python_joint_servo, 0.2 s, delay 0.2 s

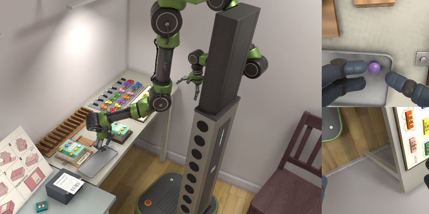R joints 0 -48 132 0 -100 0, 190 -221 189, 41 0 -91, 91 0 41, 126, tips 0 -75 146, 12 74 147, -12 74 147. L joints 42 -7 77 32 -95 50, 313 350 23, 0 0 -100, 10 -99 0, 21, tips 0 20 129, 12 -18 131, -12 -18 131. Torso joints 834. Base. Camera -586 1140 1179, 47 -66 -59, -78 -62 8
right.servo_j([-0.002, -0.836, 2.299, -0.001, -1.742, 0.002])
right.gripper.move(0.126)
right.move_thumb(0.000, -0.075, 0.146)
right.move_index(0.012, 0.074, 0.147)
right.move_middle(-0.012, 0.074, 0.147)
left.servo_j([0.726, -0.119, 1.338, 0.556, -1.660, 0.870])
left.gripper.move(0.021)
left.move_thumb(0.000, 0.020, 0.129)
left.move_index(0.012, -0.018, 0.131)
left.move_middle(-0.012, -0.018, 0.131)
torso.move(0.834)
base.move(0.000, 0.000, 0.000)

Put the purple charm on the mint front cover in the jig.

right.servo_j([-0.001, -0.837, 2.299, -0.001, -1.741, 0.001])
left.servo_j([0.759, -0.073, 1.257, 0.540, -1.645, 0.825])
